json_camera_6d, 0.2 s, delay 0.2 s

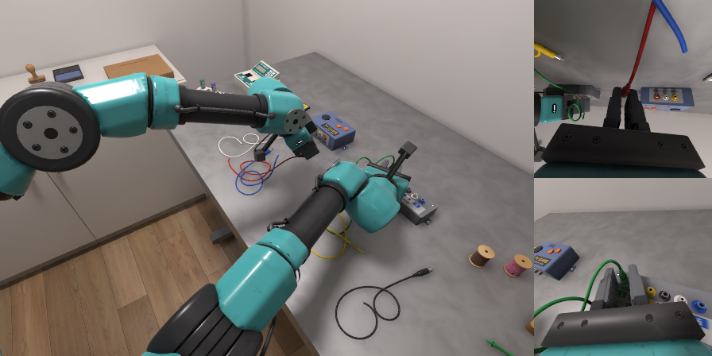R 299 -19 729, 51 -40 76, 85 38 -37, 20. L 108 -71 762, 54 49 68, -22 -70 68, 10. Camera 567, 0 -70 -72
{"right": {"position": [0.299, -0.019, 0.729], "rotation": [0.140, -0.837, -0.530, 0.849, 0.377, -0.371], "gripper": 0.020}, "left": {"position": [0.108, -0.071, 0.762], "rotation": [-0.813, 0.515, 0.272, -0.216, -0.701, 0.680], "gripper": 0.010}}

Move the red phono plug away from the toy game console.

{"right": {"position": [0.299, -0.019, 0.729], "rotation": [0.141, -0.836, -0.530, 0.848, 0.378, -0.371], "gripper": 0.020}, "left": {"position": [0.085, -0.014, 0.710], "rotation": [-0.830, 0.330, 0.450, 0.092, -0.715, 0.693], "gripper": 0.000}}
